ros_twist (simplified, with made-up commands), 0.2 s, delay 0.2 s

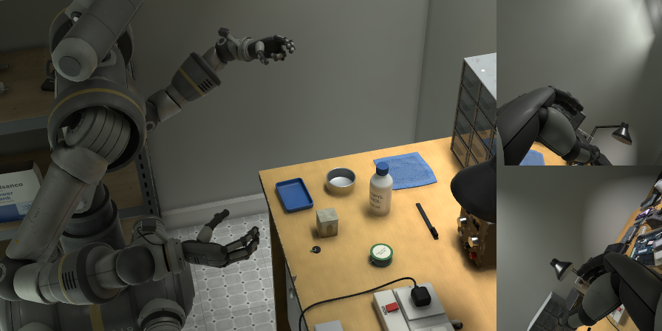R 368 -454 373, 79 61 11, 61 -79 -5, 60, tips 13 5 105, 18 76 105, 3 78 105, -10 78 102, -24 79 90. L 586 187 307, 11 -99 8, -94 -13 -32, 56, tips 13 -6 104, 20 -73 105, 5 -75 105, -8 -34 54, -18 -33 49. Camera 263 -1421 1352, 10 75 -65, 98 -19 -6

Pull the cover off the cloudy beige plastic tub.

right_twist: {linear: {x: 0.024, y: 0.003, z: 0.023}, angular: {x: 0.50, y: -0.15, z: 0.13}}
right_gripper: {position: 0.064}
right_thumb: {thumb_x: 0.000, thumb_y: -0.012, thumb_z: -0.001}
right_index: {index_x: 0.000, index_y: 0.006, index_z: 0.000}
right_middle: {middle_x: 0.000, middle_y: 0.008, middle_z: 0.000}
right_ring: {ring_x: 0.000, ring_y: 0.000, ring_z: 0.000}
right_little: {little_x: 0.000, little_y: 0.000, little_z: 0.000}
left_twist: {linear: {x: 0.013, y: -0.041, z: -0.014}, angular: {x: 0.02, y: 0.08, z: -0.05}}
left_gripper: {position: 0.057}
left_thumb: {thumb_x: 0.000, thumb_y: 0.013, thumb_z: 0.000}
left_index: {index_x: 0.000, index_y: -0.010, index_z: 0.000}
left_middle: {middle_x: 0.002, middle_y: -0.009, middle_z: 0.000}
left_ring: {ring_x: 0.000, ring_y: 0.000, ring_z: 0.006}
left_little: {little_x: -0.001, little_y: 0.000, little_z: 0.009}
